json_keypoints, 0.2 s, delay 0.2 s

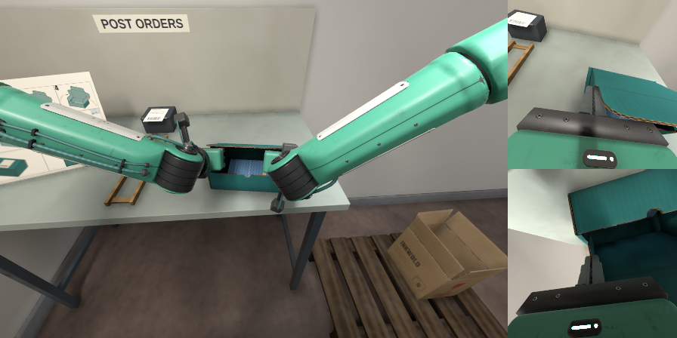R 585 -75 121, 88 -6 -48, 9 100 4, 2. L 597 132 121, 88 -6 -48, -4 -100 5, 2. Base. Head 1 41. Camera 138 3 465, 75 1 -66, 2 -100 0
{"right": {"points": [479.5, -67.4, 178.1, 583.5, -85.5, 120.1, 585.5, -63.5, 121.0]}, "left": {"points": [491.8, 139.7, 178.2, 596.6, 121.4, 121.6, 597.5, 143.5, 120.5]}, "base": [0.0, 0.0, 0.000], "head": [0.020, 0.717]}

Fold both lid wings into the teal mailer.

{"right": {"points": [471.0, -70.3, 153.1, 580.2, -87.7, 105.6, 581.6, -67.4, 105.5]}, "left": {"points": [484.3, 145.8, 152.0, 593.2, 127.7, 103.9, 594.6, 147.7, 103.7]}, "base": [-0.2, 0.0, 0.000]}
